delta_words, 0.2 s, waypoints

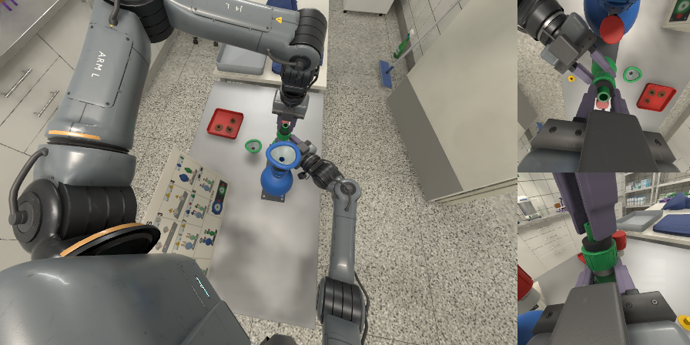R 91 586 381, -60 14 79, 79 0 61, 38. L 90 510 383, 0 100 0, -97 0 23, 30. Base. Head 49 67. Camera 1508, 0 92 39, 100 0 0

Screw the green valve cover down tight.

R right 0 tipaway 0 close 38 L right 0 ccw 27 B500500500 E499500
